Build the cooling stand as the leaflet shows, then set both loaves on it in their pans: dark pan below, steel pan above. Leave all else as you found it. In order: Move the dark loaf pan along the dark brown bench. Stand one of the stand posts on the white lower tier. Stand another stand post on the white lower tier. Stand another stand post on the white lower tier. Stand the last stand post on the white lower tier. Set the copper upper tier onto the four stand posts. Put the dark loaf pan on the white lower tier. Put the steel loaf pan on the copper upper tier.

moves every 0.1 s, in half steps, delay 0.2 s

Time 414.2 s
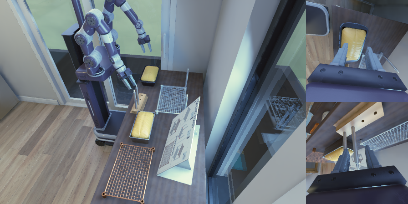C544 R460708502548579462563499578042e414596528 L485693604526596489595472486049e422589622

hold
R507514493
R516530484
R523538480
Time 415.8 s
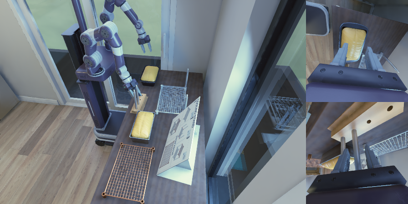C544 R469725494547579461564500577019e432610519 L485693604526596489595472486049e422589622

hold
hold
hold
R499478502
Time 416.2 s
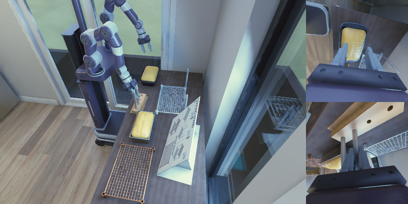C544 R469725494547579461564500577015e432610519 L485693604526596489595472486049e422589622

R499454502
R499440502500498500500
R505436503500496500500
R525432502500486500500
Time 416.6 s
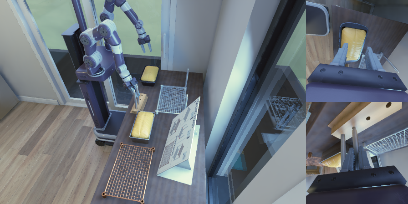C544 R469719494547579461564500577015e426604521 L485693604526596489595472486049e422589622

R545432504500474500500
R559432502500468500500
R567436502500468500500
R564442495500474500500
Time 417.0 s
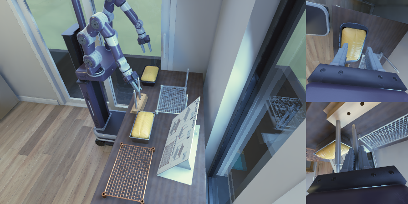C544 R478703494553579469551500586014e416596523 L485693604526596489595472486049e422589622

R561448488500480500500
R558462474
R560488454499502497500
R559520438499512497500e572520462 Le500502500
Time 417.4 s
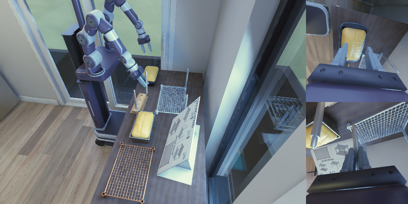C544 R490694492556579477538500592014e416595522 L485693604526596489595472486049e422589622

R548550436499518497500
R535570444498518499500
R521578461498514499500
R507574478498508499500
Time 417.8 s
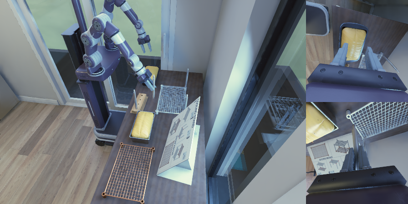C544 R502700480554579473546500589014e431602513 L485694604526596489595472486049e422589622

R500560493
R497542501
R496520502
hold
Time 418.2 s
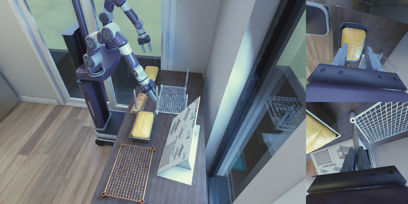C544 R504714476553579470550500587014e439611509 L485693604526596489595472486049e422589622

hold
hold
R500502500
R501506498
R502508497
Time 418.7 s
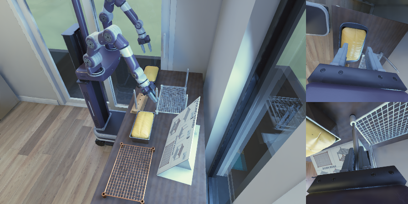C544 R504716476553579469550500587014e439612509 L485693604526596489595472486049e422589622

R501508498
R498510499
R497510501
R499508502
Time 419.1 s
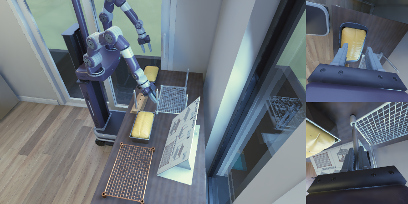C544 R505718475553579470550500587014e440614508 L485693604526596489595472486049e422589622

R499508502
R497508501
R497510501
R497510501
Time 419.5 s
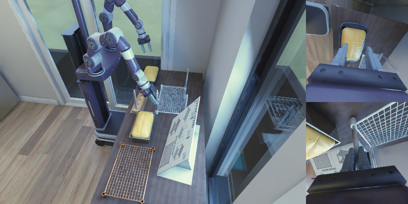C544 R505721475553579469550500587014e442615507 L485693604526596489595472486049e422589622

R497510501
R497510501
R499510502
R499510502
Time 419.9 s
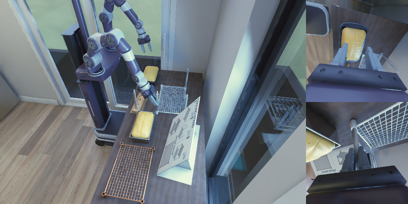C544 R505723475553579470550500587014e443617507 L485693604526596489595472486049e422589622

hold
R497498501
hold
hold
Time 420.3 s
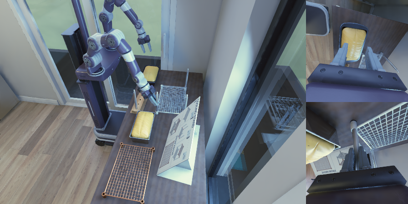C544 R505724475554579469550500587014e443618507 L485693605526596489595472486049e422589622

hold
hold
hold
R499498502500500500528
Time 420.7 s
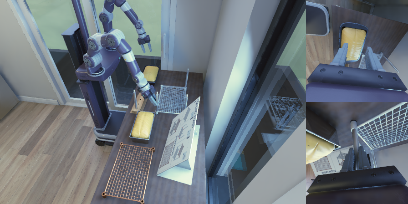C544 R505724475553579469550500587014e443617507 L485693604526596489595472486049e422589622

hold
hold
R497498501
R491488503
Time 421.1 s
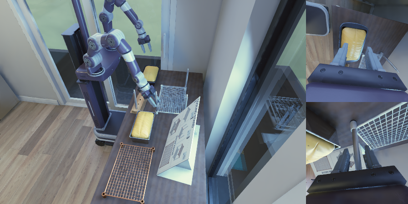C544 R505724475553579469550500587042e443617507 L485693604526596489595472486049e422589622

R478468511
R465448522
R458434530
R459426540502494501500
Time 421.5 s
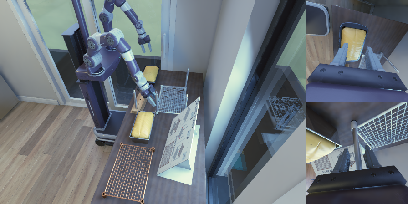C544 R502720477553579469550500587042e439612509 L485693604526596489595472486049e422589622

R464418553501488503500
R459422564501484503500
R447432571502482504500
R427458564502486504500
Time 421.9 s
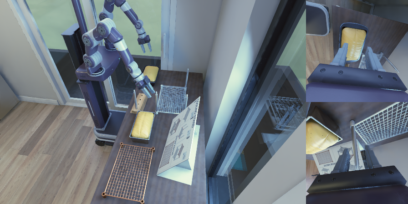C544 R494704486554579472545500589042e425599518 L485693604526596489595472486049e422589622

R409488552501492503500
R400516536500500500500
R399534516500506500500
R406546489500514500500
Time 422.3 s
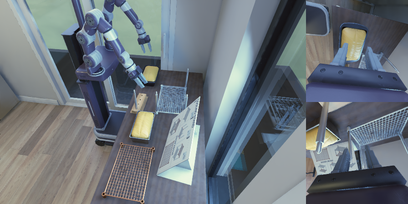C544 R478698498556580477538501593042e409593525 L485693605526596489595472486049e422589622

R419554462499522497500
R440552450499524497500
R462540450498522499500
R479526464497516501500
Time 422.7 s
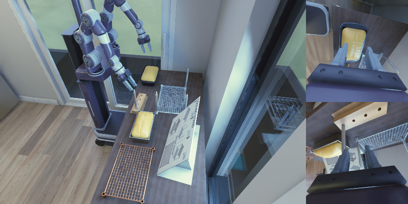C544 R460708495554579471548499588042e411597520 L485693605526596488595472486049e422589622

R490510483
hold
hold
hold
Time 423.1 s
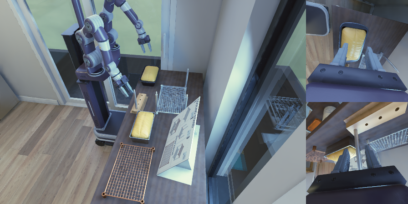C544 R456712488552579466555500584042e413599517 L485693604526596489595472486049e422589622

R509514494
R519528486
R525538485
R527540485
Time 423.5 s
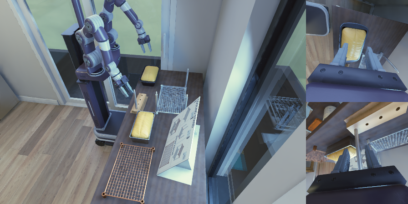C544 R457715488551579466555500583042e417602514 L485693605526596488595472486049e422589622

R527540485
R525538485501498498500
R521534487
R518526488
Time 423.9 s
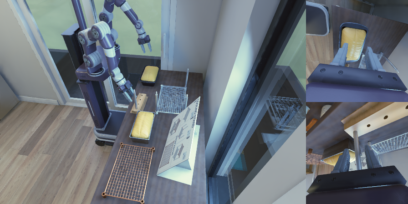C544 R463723484551579466555500583042e425610508 L485693604526596489595472486049e422589622

R511514495
R503504499
hold
R497498501498500499460
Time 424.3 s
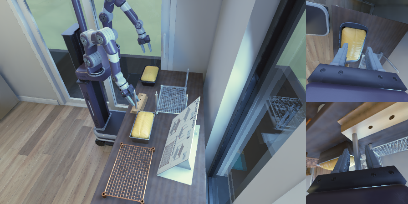C544 R467728482552579467555500584042e429614506 L485693604526596489595472486049e422589622

R497498501498500499460
R499498502500500500463
hold
hold
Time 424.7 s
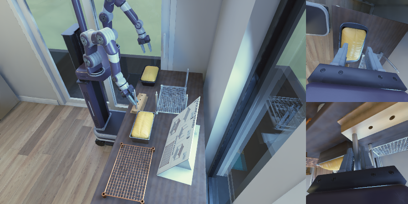C544 R467728482552578466555500584015e429614506 L485693604526596489595472486049e422589622

hold
R497474501
R499450502
R499436504
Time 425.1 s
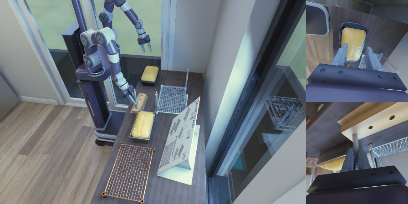C544 R467725482552578466555500584014e428612507 L485693604526596489595472486049e422589622

R502430511500496500500
R516426530500488500500
R531430555500482500500
R547444577500474500500
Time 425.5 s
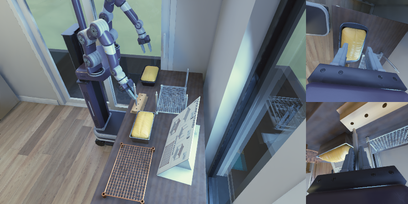C544 R468712485553578468552500586014e418601515 L485693604526596489595472486049e422589622

R556458591500466500500
R561468599501464498500
R561472599503464499500
R560476601503464499500
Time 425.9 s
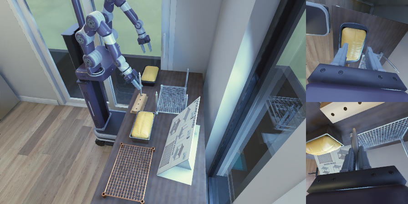C544 R479703502558578479533501594014e414596524 L485693605526596489595472486049e422589622

R563480600501466498500
R564486601501468498500
R565492600501468498500
R566502598501470498500
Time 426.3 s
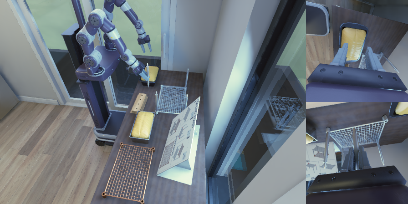C544 R494699525562579495508501600014e418596529 L485693605526596489595472486049e422589622

R568512596501472498500
R568526589503474499500
R564540580501476498500
R551558561501482498500
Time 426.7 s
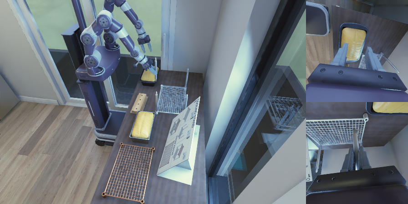C544 R508703543561579507488500599014e429601534 L485693605526596489595472486049e422589622

R534570542501488498500
R516566523
R503552509
R496528502
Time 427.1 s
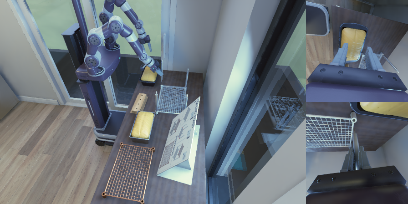C544 R514716550561579511482500598014e442611538 L486694605526596489595472486049e422589622

hold
hold
hold
hold
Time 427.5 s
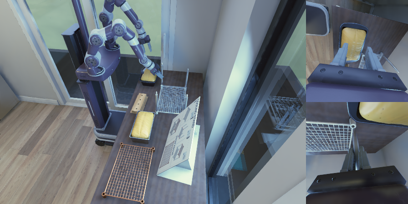C544 R514719551561578512481500598014e444614539 L485693605526596488595472486049e422589622

R498504499
R499508497
R499510497
R498510499
R498510499
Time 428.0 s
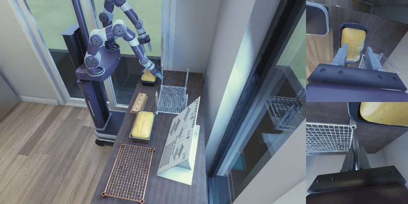C544 R514721550561578512481500598014e445615539 L485693605526596488595472486049e422589622

R498508499
R498508499
R497510501
R497512501
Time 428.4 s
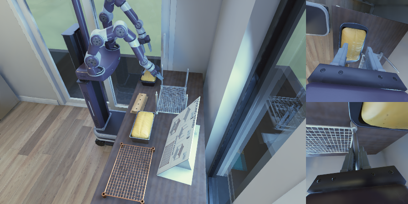C544 R514723550561578512481500598014e446617539 L485693605526596488595472486049e422589622

R498510499
R498510499
R497508501
R497510501
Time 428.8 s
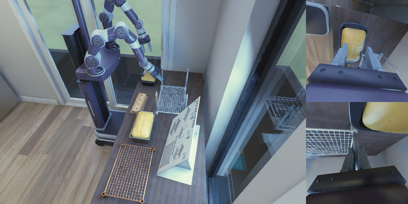C544 R514727550561578512481500598014e448619539 L485693605526596488595472486049e422589622

R498510499
R500510500
R497498501
hold
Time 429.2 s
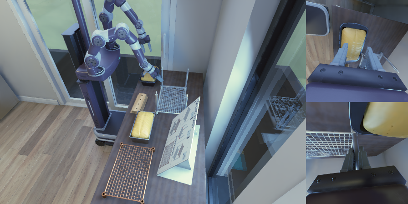C544 R514728550561578512481500598014e449620539 L485693605526596488595472486049e422589622

R500498500
hold
hold
hold
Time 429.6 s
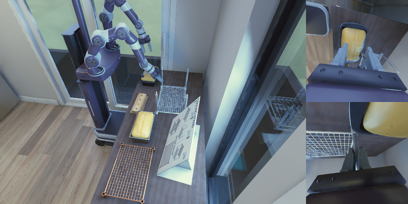C544 R514728550561579512481500598014e448620539 L485693605526596489595472486049e422589622

R500498500500500500528
hold
hold
hold
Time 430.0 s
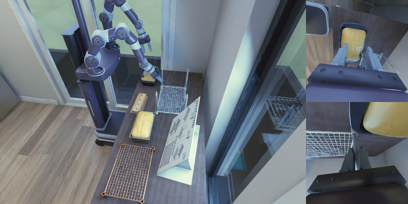C544 R515728550561579512481500598042e448620539 L485693605526596488595472486049e422589622

R496496499
R482480498
R467462495
R456446487498500499497 L493498496500502500500
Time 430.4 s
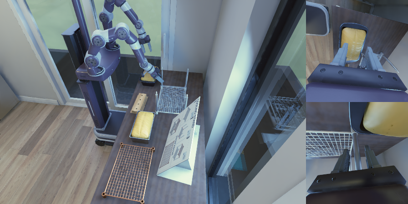C544 R513726550561578512481500598042e447619539 L485694605526596488595472486049e422589622

R450442478494498501500 L489500488501506498487
R449454454485492504492 L478502468502516497500
R453470430477490506482 L468506447505528496488
R458480416471488507500 L463506437506534494500
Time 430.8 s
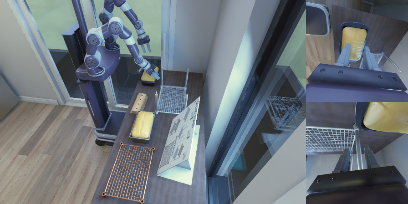C544 R503715543560580508478507597022e437608536 L482694600527596488593471478024e421589621

R461480411470488509495 L463504434504536493492
R467474405471486511500 L468496433500532493500
R473468407474488514500 L475490437498528492500
R483476436483494510500e471490483 L486490459499518494500e492498497
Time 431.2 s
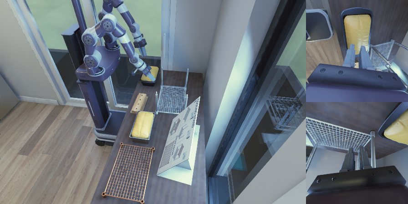C544 R497711527556583498469523592016e430603529 L476695588528595485585468458016e418589619

Re475506495 Le498498499
Re476516500 Le500498500
L497500501
R498496496499500502500
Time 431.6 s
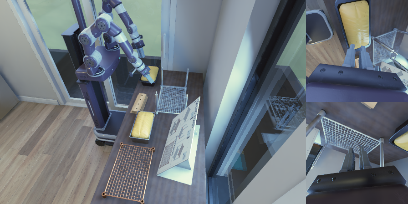C544 R495708519552585494465528590016e424603528 L475694583529594483581466452016e418588618

R497484469494496506500 L498492484498504496500
R494468431488490511500e476498482 L500482464496508492500e497498501
R489466406484482513500 L499482448494506491500
R486472396485478512500 L495492443493500493500
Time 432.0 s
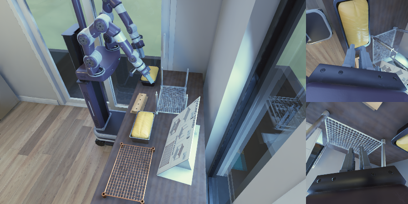C544 R494704510548587491459531586016e421602526 L475692578531593480578463450016e417588618

R484482392486474510500 L490502443493496496500
R482492391487472508500 L489508442494492498500
R479498392487470505500 L486514442494488498500
R478500393485470504500 L485518444494486498500
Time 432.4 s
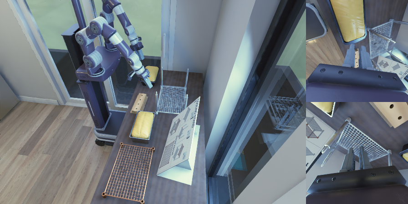C544 R492701491544590492444535575016e418605518 L474692568535591478578459453016e418589614

R476504397486468503500 L482520444494484498500
R476506397486466503500 L482522444494482498500
R476506397486466503500 L484522446496482499500
R476508399489466502500 L484522448496482499500
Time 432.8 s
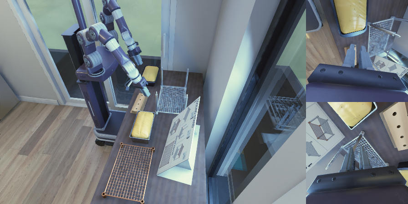C544 R488702469543590494427539556016e419610508 L471696556539590479582456464016e420594606

R478508403489466502500 L483522450496480499500
R479506406487466501500 L482522452494480498500
R477506412488468499500 L485520454495482497500
R478506418488470499500 L486518457497484498500
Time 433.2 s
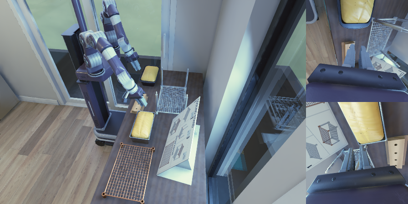C544 R483704448543590499415541533016e420617495 L468701544542589483586455478016e420600597

R483504433491474499500 L487516465497486501500
R486502449493480500500 L490510476497490501500
R492500473496488499500 L493504488
L497500498498498499500
